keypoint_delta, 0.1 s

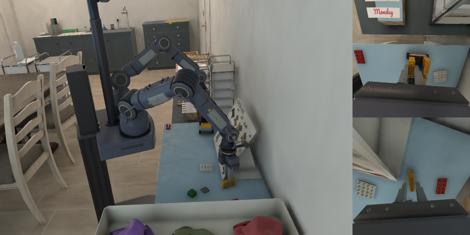R 187 817 1085, 0 100 0, 34 0 -94, 23. L 119 759 1743, -1 100 0, 100 1 -9, 15. Base. Camera 883, -3 42 91, 100 7 0

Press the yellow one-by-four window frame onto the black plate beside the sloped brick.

R500506500 L500501498493499500507499499
